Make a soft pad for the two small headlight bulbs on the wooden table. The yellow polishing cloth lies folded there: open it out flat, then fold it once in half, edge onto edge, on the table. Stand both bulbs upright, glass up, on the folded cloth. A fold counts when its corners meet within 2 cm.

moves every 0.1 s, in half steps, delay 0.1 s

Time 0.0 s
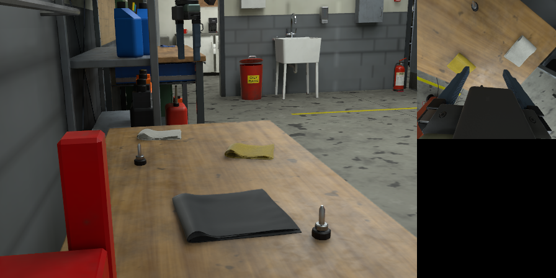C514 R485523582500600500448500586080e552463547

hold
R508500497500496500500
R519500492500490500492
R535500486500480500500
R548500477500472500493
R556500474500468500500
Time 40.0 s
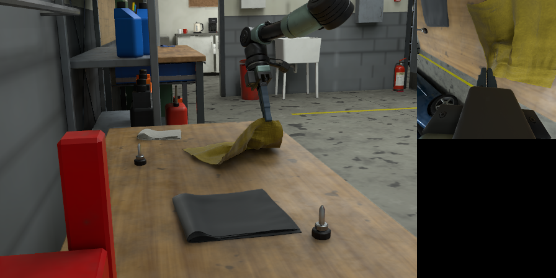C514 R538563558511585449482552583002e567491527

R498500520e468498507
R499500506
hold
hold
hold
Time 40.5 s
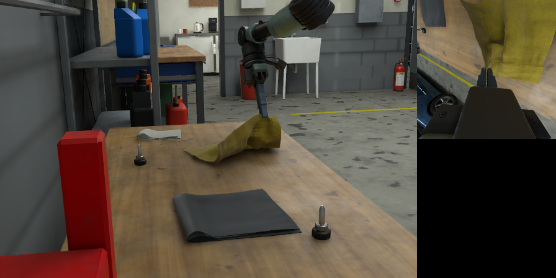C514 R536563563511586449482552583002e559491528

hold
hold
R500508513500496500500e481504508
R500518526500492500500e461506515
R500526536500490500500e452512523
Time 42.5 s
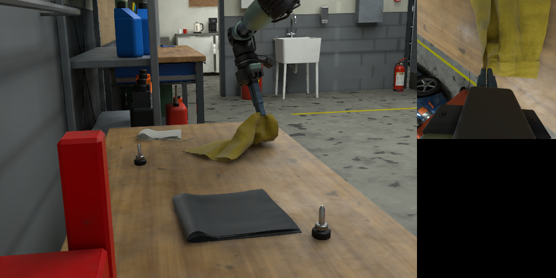C514 R536563579523590463459543580002e540485534

R502452503513486500500e537474473
R501464502510488500500e529482482
R500480500
hold
R500500500
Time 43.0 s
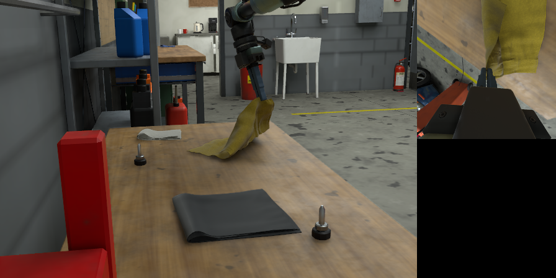C514 R537553579526593474451535580002e548477528

hold
hold
R498502501500498500500
R491508507496490498500
R483514514493480495500e462506520
R476518518491474492500e448498525
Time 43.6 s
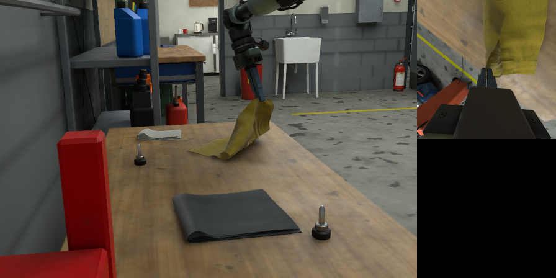C514 R536554581528592474447538576002e547479529

R472520519488470491500e449510532
R470524523487472490500e448522541
R468526525484476490500e440516550
R464528526480480488500e432506559
R463528524479484486500e436516568
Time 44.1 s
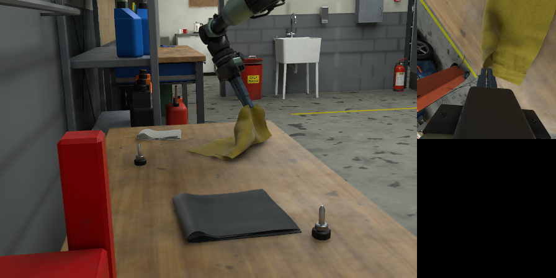C514 R527561587544585471435552555002e532481539

R466524521481488489500e453522560
R474518518487490493500e469520547
R486510508493494495500
hold
R500500500
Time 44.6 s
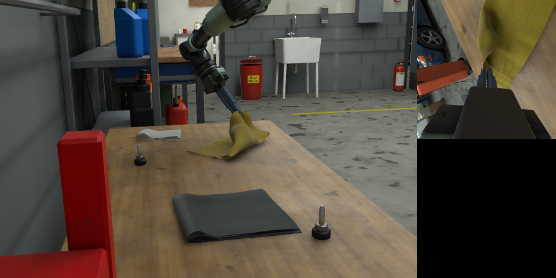C514 R521566591554576465436565541002e520486553

hold
hold
R492514506
R484530515
R480540520
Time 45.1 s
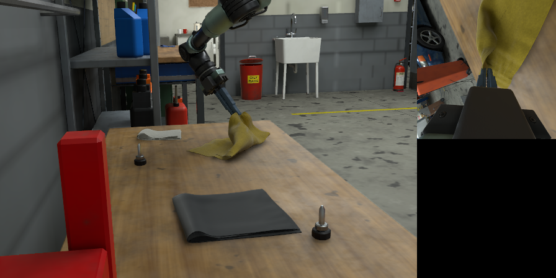C514 R519568592554577465435564541002e519487554

R480546520
R484548518
R488546514
R493540511
R495532507500500503514e496510518
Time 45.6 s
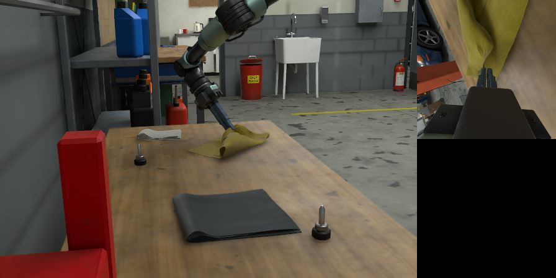C514 R515580597554576465436565541002e517494564

R498518504
R497502502500500500510
R487488510
R478478514501500502505
R479466512503500508500
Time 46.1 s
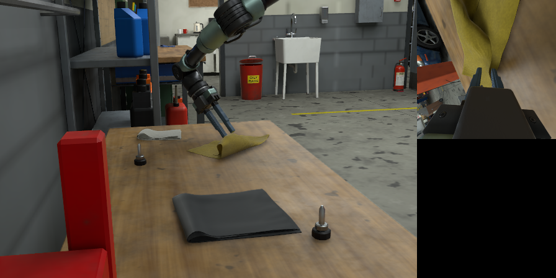C514 R513582599554577465435564541027e516495567

R483460508510500515506
R489458496516500523500
R495460481519498528500
R496472452518494529500e553458403
R494488424516490530500e574458397
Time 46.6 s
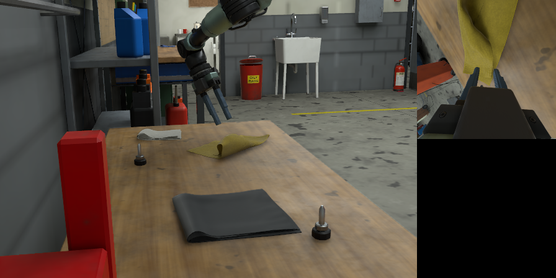C514 R509571597537590476424544547033e520487554

R490498406516490530500
R489502402516490530503
R488504403516488530500
R487504406517488528500
R492502425513492523500e591484464
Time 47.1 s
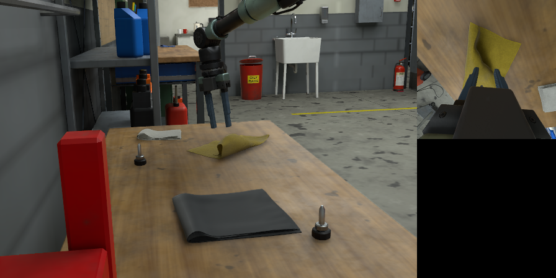C514 R507571571511599494411512543036e547479529

R495500448508494517500
R496500472
hold
hold
hold
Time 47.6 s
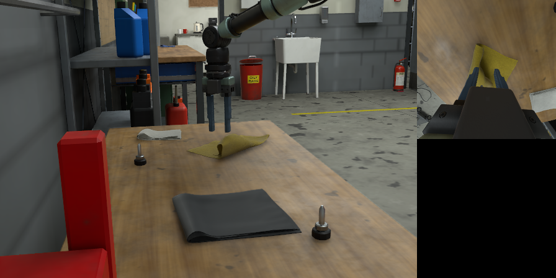C514 R505571562501600499408501540036e562476523

R500502500498510497497
R498506501495520494491
R498508501491526492500
R498510501489530489494
R497510500489532489500
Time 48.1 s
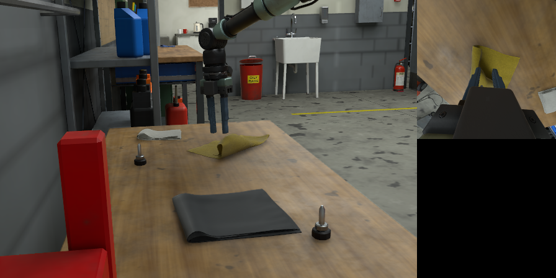C514 R505572562506600494416508554021e557476524

R497510500490532487494
R497510500490534487500e455494517
R497510500490534490495e456492519
R497510500490532490500
R499510498490530490500
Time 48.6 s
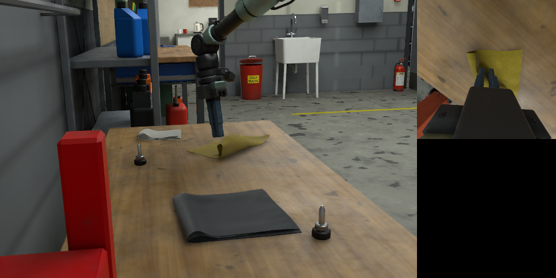C514 R504575562512597481439523576009e545475529

R499518498493524491500
R499528498495516494500
R500536497
R502538496500502500503
R502532499500500500503
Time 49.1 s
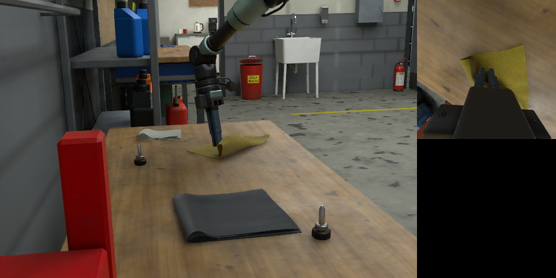C514 R504582561515595474453530583009e538478533

R500522500501500502497
R502512496511500507500e522496486
R505506491521500511510
R509506488521500511500
R507504489515500509519
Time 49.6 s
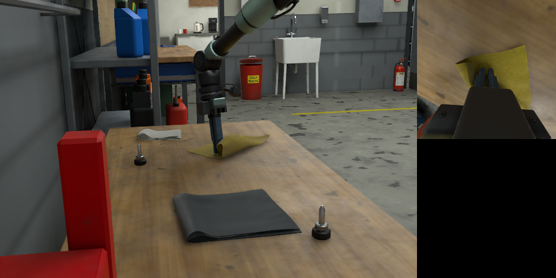C514 R505586560509598483452519586014e543479531

R505506491509500505500
R507506492508500504510
R507508492512500506500
R503510498516500508500
R503508498511500504500
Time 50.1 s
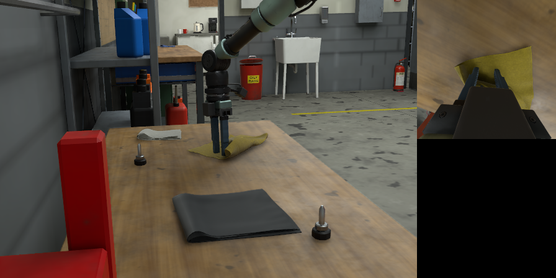C514 R506586558502600495451505587036e553478526

R502506499504500502500
R502506499
hold
hold
R503504495507498502500
R507502489515498506490
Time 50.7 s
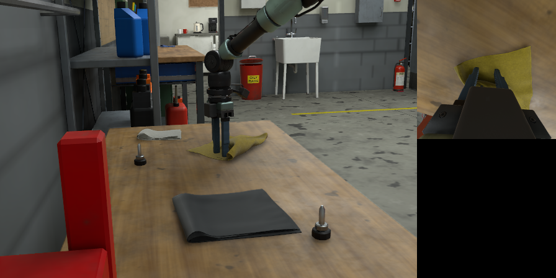C514 R506586558500600498451502587036e557478525

R509504488513500507500
R507504489509500505487
R509506488511500504500
R507506492511500504493
R507508492495500497500e488498501
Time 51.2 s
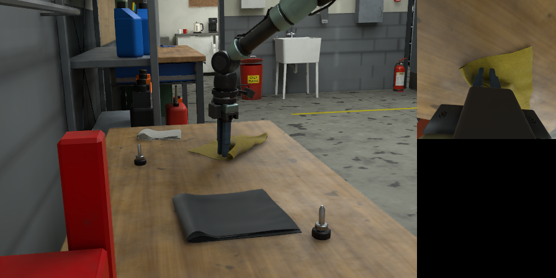C514 R507586555495599509451490587013e565478523

R503508500480500488500e449498509
R502508499472500484500e435500515
R503504498473500485500e440500517
R503502495484500492500
R505504491496498498509
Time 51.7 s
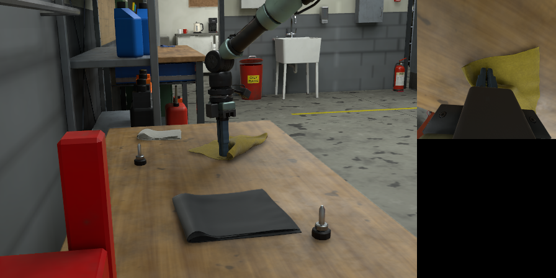C514 R508586554504600492452508587003e555477525

R507504489
R507504492503500500510
R505504491504500502500
R505506493507500502508
R505506493513500507500
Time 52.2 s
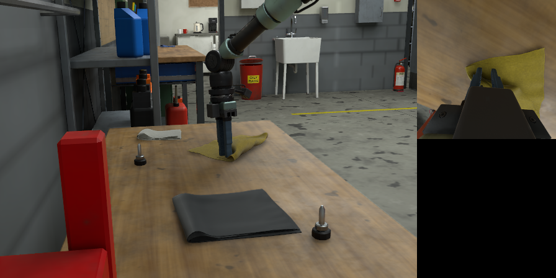C514 R509586552504600493451508587021e557476525

R503506498520500510500
R501506502513500507500
R498506507504500502509
R498508507496500498500
R500510503492498496500
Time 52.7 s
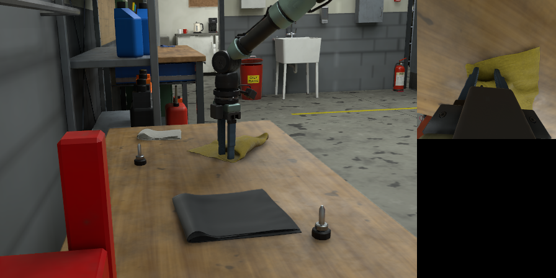C514 R509586552498600502452497587038e563476523

hold
hold
R500508503502500499500
hold
hold
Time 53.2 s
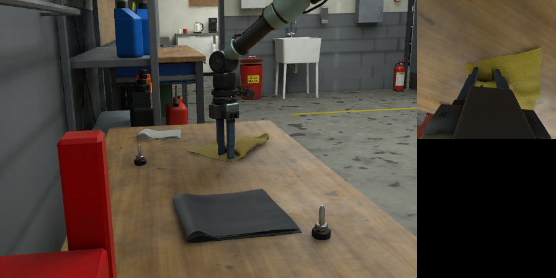C514 R509586552501600498451502587038e560476524

R502508499
R505508496500500500490
R505508493500500500490
R505508493500500500490
R505508493
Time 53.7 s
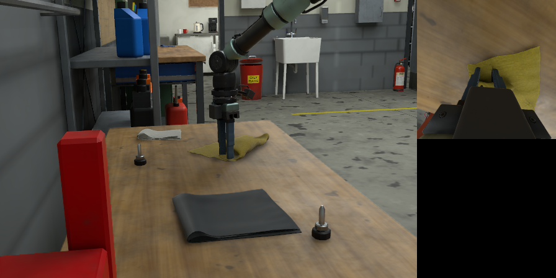C514 R509586551501600497451503587029e561476524

R505506496503500500495
R505506496511498504500
R505504496520498510497
R505502496525500513500e552500492
R505502496525500513497
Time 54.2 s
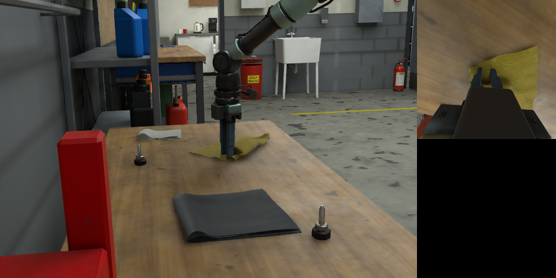C514 R510586550497600505451494587019e566476522

R505504496525500513500
R503504498525500513497
R505504496525500513500
R503504498524500514497
R503506495515498509493
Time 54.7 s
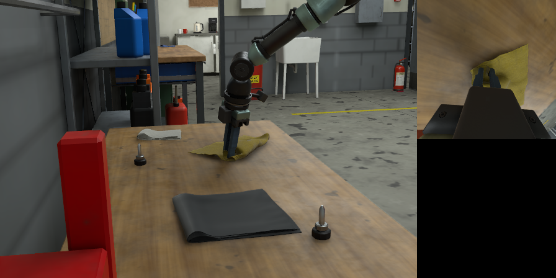C514 R511585550484595528454468583013e580479522

R503508495507500502495
R503508495
R503508495
hold
R503506498496498498500
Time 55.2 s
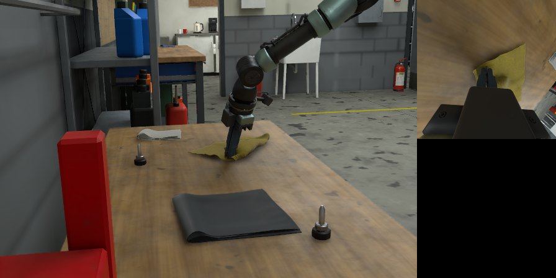C514 R511585548481592535456460580002e584482523

R499496498489494493500e480468490
R496480501481492489500
R491466505475490484500
R488458507471488482500
R485456507471488482500
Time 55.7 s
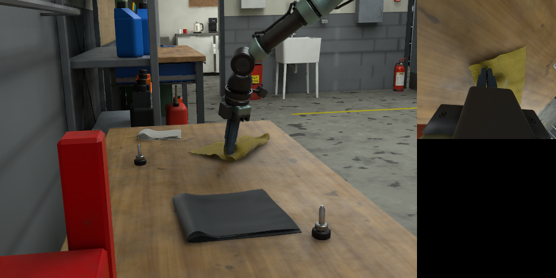C514 R510581549486597522448475582002e576473521

R485454507472486481500
R483450508474484480500
R483448511474486480500
R480448513476486478500e414466527
R480450513477484477500
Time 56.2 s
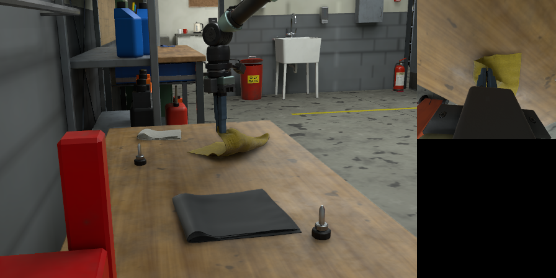C514 R506568551504600494437507577002e557461523

R483456511480486480500
R488466507483492485500
R494480505491496492500
R497494502498498497500
R500500500
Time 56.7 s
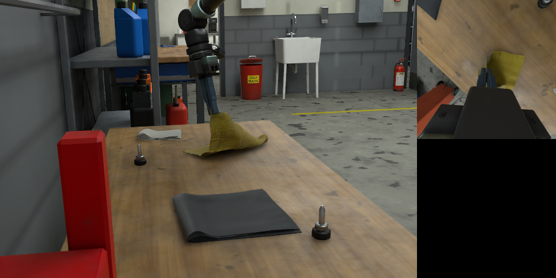C514 R502557554520596479432529568002e541456530

hold
hold
hold
R492506503493502495500
R484514505487504487500
R478518507481506482500
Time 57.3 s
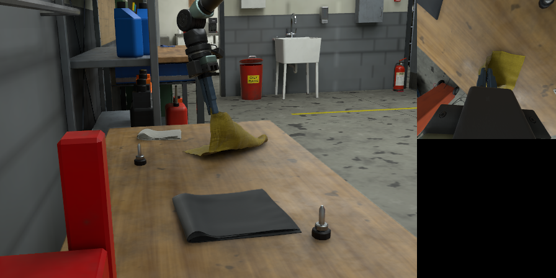C514 R501557554522595477433532567002e539457531

R476520508480508480500
R474522513480506480500
R473526514478504482500
R472532517479502483500e441546574
R472532519483502485500e449546575
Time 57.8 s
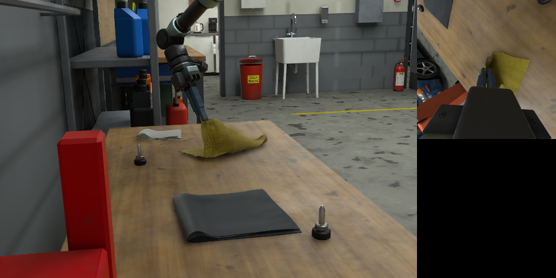C514 R494563556537583459444555562002e520466546

R475528517486502488500e463544567
R483522514488500491500e476538554
R491512507493500495500e487520533
hold
hold
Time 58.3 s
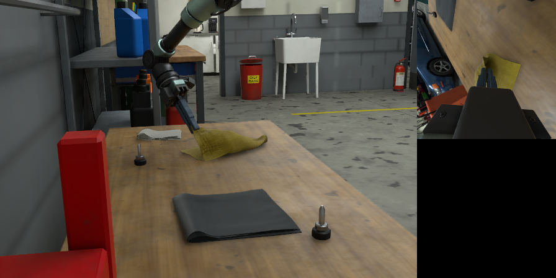C514 R489570561545573449451568555002e511477563

hold
hold
hold
R487514505497504500500
R474530513495506497500
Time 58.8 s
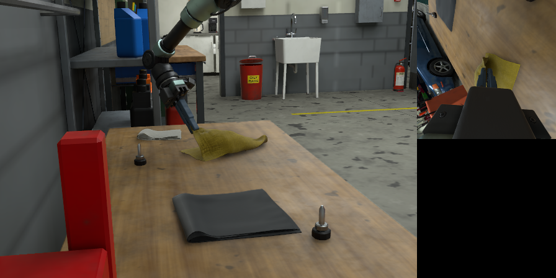C514 R488570561545573449451568555002e511477563

R470540516495508497500
R468546515496508498500e496558564
R476546511e503556559
R486540508497502502514e507542545
R492522503
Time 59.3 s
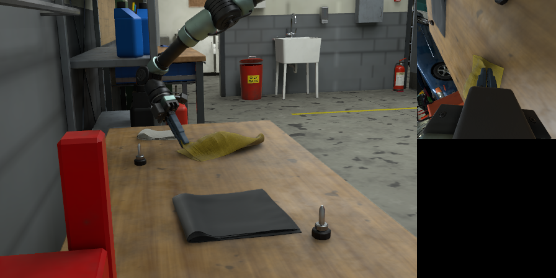C514 R481582564544570444456571555003e510490578

R497504502500500503512
R489492511
R482486522502500503505
R480474523505500506500
R485466520509500508505
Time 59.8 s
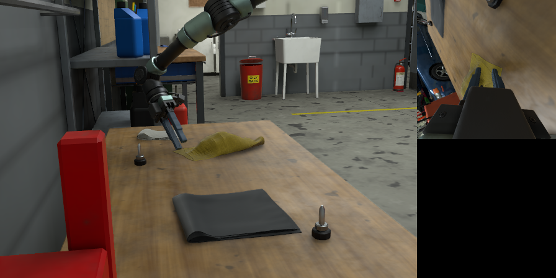C514 R478581568542571444454570555025e509492582

R493460511520500512500
R505458506527502515500e512430399
R518466506527510512500
R531478511526518507500
R541490516523524507500
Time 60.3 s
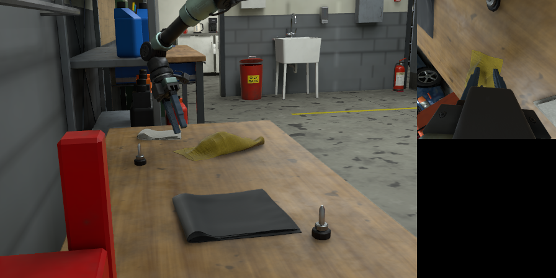C514 R479571571530586458451552570030e511477563

R545498518521528504503
R550502522520530502500
R553502522521530504500e534478453
R553502522521528504500
R551502523521528504500
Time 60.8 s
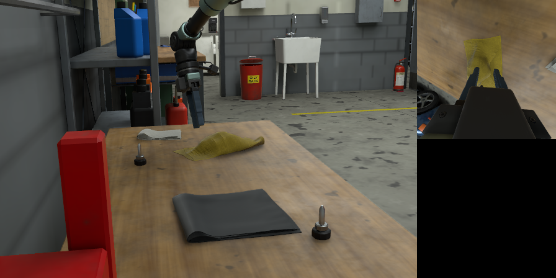C514 R492570576515594470471533590033e521470546

R550502522521530504500
R550502522519530505503
R553502522518530504500e537490469
R553502522520530502500e536488472
R550502522521528504500
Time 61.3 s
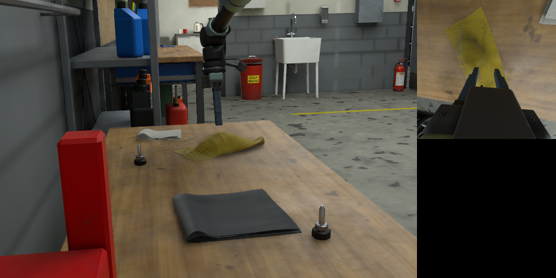C514 R507571582504599485497515599036e532467536

R547502521519526505500
R539500518515522503500
R525500513508516501500
R512500506
hold
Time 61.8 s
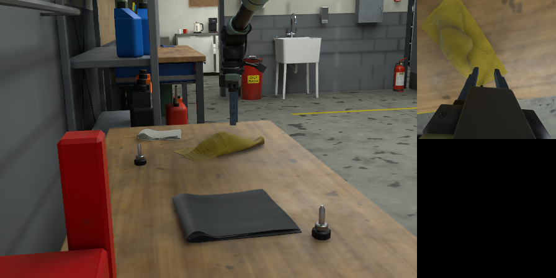C514 R517571587500600498517502599036e541466530

R500500500502500499500
R500500500
hold
R500500500500498500500
R499502498498492501500
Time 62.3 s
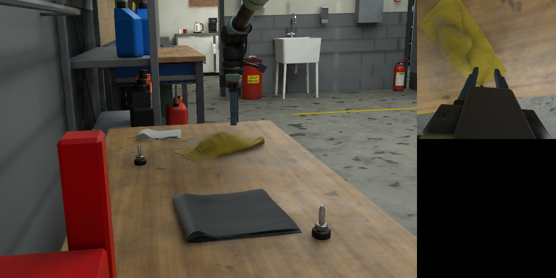C514 R517571587500600499517501599036e542466529

R497502500500484500500
R494504499500476500500
R494506499500470500500e506514498
R496506498500466500500
R496506498500464500500
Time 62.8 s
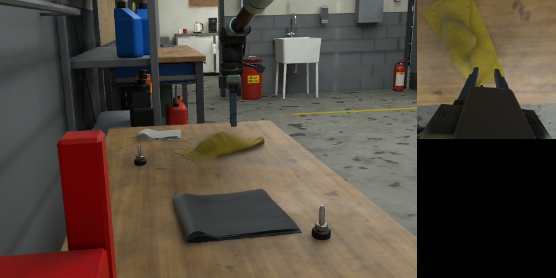C514 R516572587500600499496501600036e543469529

R494506499500464500500
R492506499500464500500
R493506498500464500500e507516499
R494504499500464500500
R494504499500466500500
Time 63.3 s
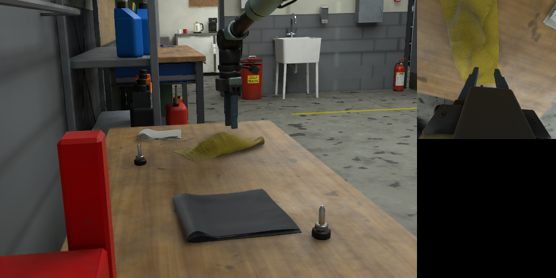C514 R514573586501600499462501593036e546474528

R493506498498466501500
R493506498498464501500
R494506499500464500500
R496506501501466502500
R494506499500466500500e507514499
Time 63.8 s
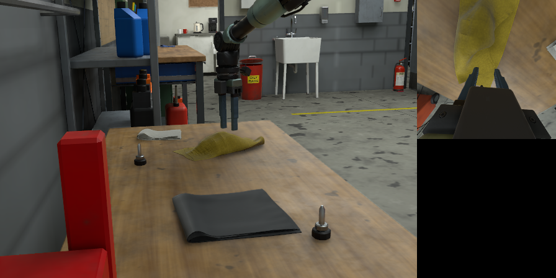C514 R513575586501600499433501575036e549480528

R493506498500464500500
R493506498500464500500
R494504499500466500500
R494504499500468500500
R494504499500474500500
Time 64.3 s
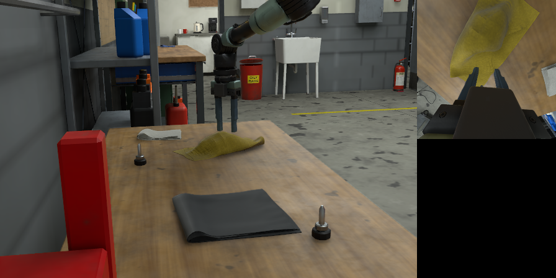C514 R511576586501600499412501548036e551485529

R496504498500482500500
hold
hold
hold
R501516502e495502504
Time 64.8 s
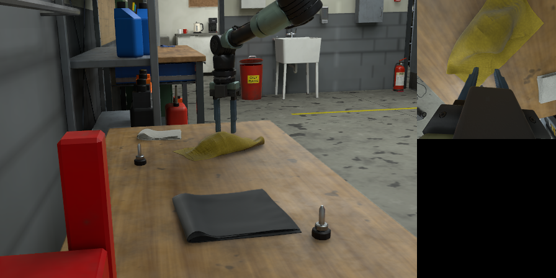C514 R510577586501600500408501538036e553488529

R503532500e495510507
R502538499
R500534500
R500526500
R500518500
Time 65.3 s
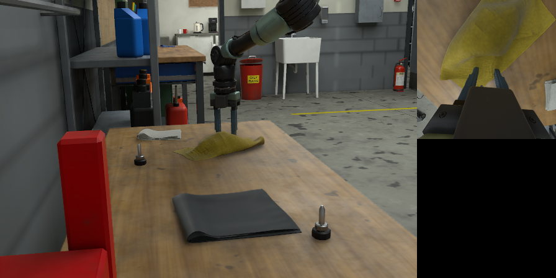C514 R511585586501600500408501538036e552491531

R500510500
R500506500500500500497
R500506500500500500496
hold
R500506500500500500503
hold
